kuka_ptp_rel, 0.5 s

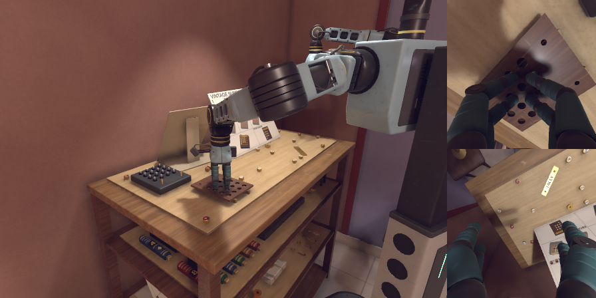R joints 111 26 -98 69 -73 98 134, 552 -141 305, 0 0 -100, 0 100 0, 112, tips 19 -66 131, 19 66 131, -19 66 131, -19 -66 131. L joints 98 117 -120 123 -106 73 -11, 258 476 40, -1 0 -100, 94 -33 -1, 9, tips 19 13 130, 19 -12 130, -19 -12 129, -19 13 130. Torso joints 788. Base. Camera -429 790 418, 85 -40 -33, -43 -90 0

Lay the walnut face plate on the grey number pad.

R: PTP_REL {A1 -0.08, A2 -0.01, A3 -0.04, A4 0.02, A5 -0.04, A6 -0.09, A7 0.01}
L: PTP_REL {A1 6.25, A2 -4.39, A3 4.68, A4 -10.52, A5 5.88, A6 7.60, A7 36.77}
L: GRIP(0.0)
L: SET_thumb({thumb_x -0.7, thumb_y -2.2, thumb_z -1.0})
L: SET_index({index_x 0.0, index_y 3.1, index_z -2.0})
L: SET_middle({middle_x 0.0, middle_y 3.3, middle_z -2.0})
L: SET_ring({ring_x 0.0, ring_y -4.0, ring_z -1.9})
SET_torso({t1 0.9})
